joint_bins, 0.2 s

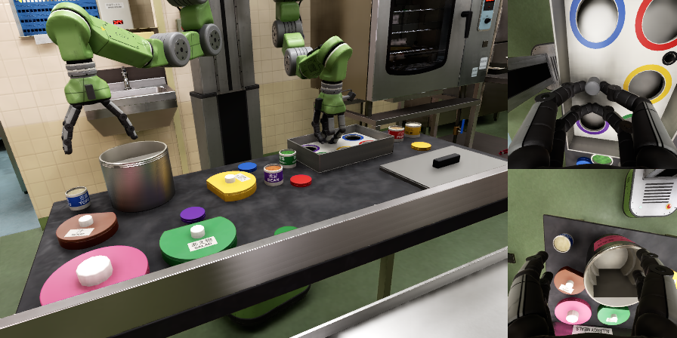R joints 60 -16 89 38 124 143 -26, 292 -565 157, 0 0 -100, 0 100 0, 126, tips 18 -74 147, 18 74 147, -18 74 147, -18 -74 147. L joints -22 -13 58 60 59 -144 -108, 431 49 46, -12 2 -99, 98 -13 -12, 15, tips 18 16 146, 18 -15 146, -18 -5 143, -18 5 143. Torso joints 778. Base. Camera 1144 -657 376, -79 48 -39, 54 84 -7

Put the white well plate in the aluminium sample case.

128 128 128 128 128 128 128 255 128 128 128 128 128 128 128 128 128 128 128 128 128 129 127 128 127 129 127 1 128 128 128 128 128 128 128 128 128 128 128 128 128 128 128 128
